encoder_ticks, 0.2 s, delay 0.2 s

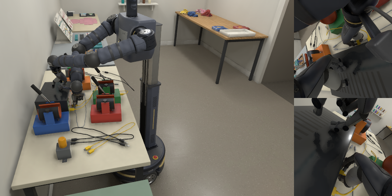R joints 63 1 -106 64 -115 100 8, 474 -57 841, 18 -2 -98, -38 -92 -5, 12, tips 15 33 124, 24 60 125, 7 60 125, -10 43 56, -22 42 51. L joints 74 -8 -95 50 -83 66 52, 560 -146 957, 49 -29 -82, 87 15 47, 28, tips 15 -25 124, 23 -68 126, 6 -68 125, -10 -40 66, -22 -39 60. Torso joints 830. Base. Camera 737 1316 1711, -45 -72 -52, -86 51 4
2761,2057,844,2779,738,3181,2145,12,15,33,124,24,60,125,7,60,125,-10,43,56,-22,42,51,2891,1962,970,2615,1103,2801,2634,28,15,-25,124,23,-68,126,6,-68,125,-10,-40,66,-22,-39,60,830,0,0,2048

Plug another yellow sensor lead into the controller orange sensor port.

2762,2059,844,2779,738,3181,2144,0,19,62,111,21,46,119,6,46,119,-10,43,56,-21,41,51,2890,1960,970,2612,1103,2801,2632,28,15,-26,124,23,-68,126,6,-69,126,-10,-40,66,-21,-39,60,830,0,0,2048
